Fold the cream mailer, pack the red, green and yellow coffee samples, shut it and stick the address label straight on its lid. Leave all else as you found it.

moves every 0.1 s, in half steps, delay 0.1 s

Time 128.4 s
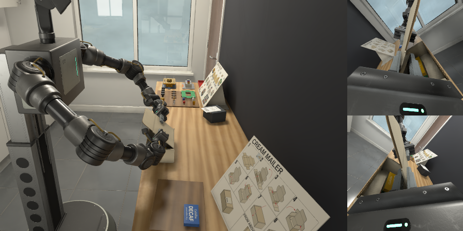C524 R485653538503504600565424501010e439612433 L484654560505504400434575500022e438609660

L499502504
L496504513
L497504544
L498500578
L496492595
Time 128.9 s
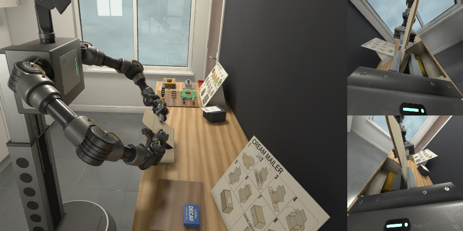C524 R485653538503504600565424501011e439612433 L484654565505504400434575500022e435608665

L493480584499498501490
L490456548502490510500
L488434519503482520487
L484426502504478525500
L483430498502476527500
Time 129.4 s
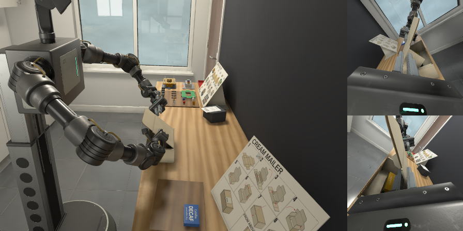C524 R485653539503504600565424501010e439612433 L481643580514506401427568494008e426597679

L487450485504478525500
L489472471504480525500
L489484462502480524500
L489488465502480521503
L494492478502488513503
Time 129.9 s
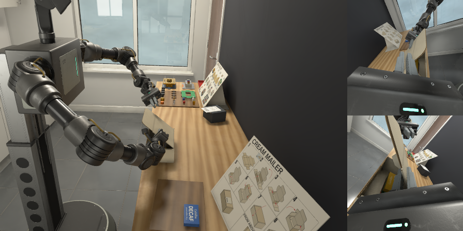C524 R485653539503504600565424501010e439612433 L478633574531514406416551480008e423592683

L497498492502496504503
L501500499500500500496
hold
L500500500
hold
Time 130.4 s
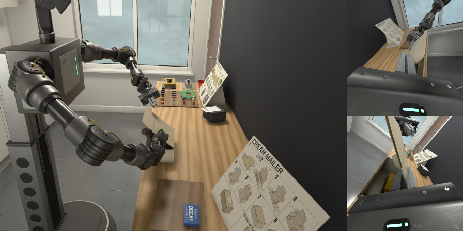C524 R485653539503504600565424501010e439612433 L477633572534516407415548477003e423591683

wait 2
L497496483502492510495
L492490468503482520500
L487486461504478523500e519488488
L487486461502478524500
L491494456502480524500
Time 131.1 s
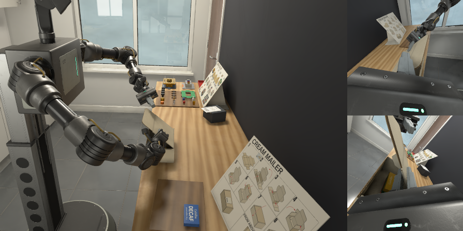C524 R485653539503504600565424501010e439612433 L475631566543522412413537467000e427590681

L494500451505480524500
L497504448505478524500
L497504445502478524500
L497506448502478524500
L495506449505478524500e561470426
